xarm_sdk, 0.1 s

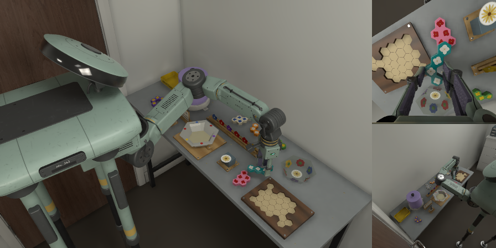R 656 -244 89, 0 -1 -100, 33 94 -1, 40. Base. Camera -10 -869 1131, 34 65 -67, 86 -50 -5
arm.set_servo_cartesian([655.6, -244.0, 89.2, -179.6, -0.1, 160.7])
arm.set_gripper_position(283)
base.move(0.0, 0.0, 0.0)

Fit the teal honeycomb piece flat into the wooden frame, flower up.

arm.set_servo_cartesian([645.3, -275.1, 86.7, -179.6, -0.2, 151.6])
arm.set_gripper_position(200)
base.move(-0.1, 0.0, 0.0)
